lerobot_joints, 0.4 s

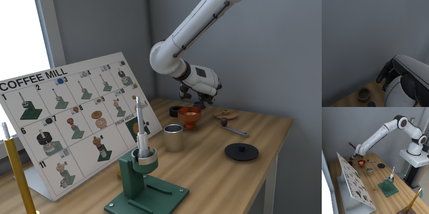R joints 1 55 73 149 -84 20, 744 -234 847, 42 -44 -80, -71 -70 2, 34, tips 21 28 162, 22 105 164, 9 62 105, -14 57 94, -30 56 85. Torso joints 507. Base. Camera 230 577 1168, 62 -70 -35, -77 -64 -8
{"j1.pos": 1.4, "j2.pos": 55.1, "j3.pos": 73.4, "j4.pos": 148.8, "j5.pos": -83.7, "j6.pos": 19.6, "grip.pos": 25, "thumb_x.pos": 21.2, "thumb_y.pos": 28.1, "thumb_z.pos": 162.0, "index_x.pos": 21.7, "index_y.pos": 105.1, "index_z.pos": 163.8, "middle_x.pos": 9.1, "middle_y.pos": 61.8, "middle_z.pos": 104.9, "ring_x.pos": -13.8, "ring_y.pos": 56.7, "ring_z.pos": 93.9, "little_x.pos": -30.4, "little_y.pos": 55.7, "little_z.pos": 84.8, "t1.pos": 507.1, "forward.pos": 0.0, "left.pos": 0.0, "turn_left.pos": 0.0}

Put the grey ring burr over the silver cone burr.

{"j1.pos": 2.6, "j2.pos": 60.6, "j3.pos": 65.8, "j4.pos": 151.9, "j5.pos": -88.0, "j6.pos": 23.3, "grip.pos": 25, "thumb_x.pos": 20.8, "thumb_y.pos": 28.1, "thumb_z.pos": 161.9, "index_x.pos": 22.0, "index_y.pos": 104.7, "index_z.pos": 163.2, "middle_x.pos": 9.2, "middle_y.pos": 61.4, "middle_z.pos": 104.6, "ring_x.pos": -13.9, "ring_y.pos": 57.3, "ring_z.pos": 93.7, "little_x.pos": -29.5, "little_y.pos": 55.7, "little_z.pos": 84.2, "t1.pos": 507.1, "forward.pos": 0.0, "left.pos": 0.0, "turn_left.pos": 0.0}
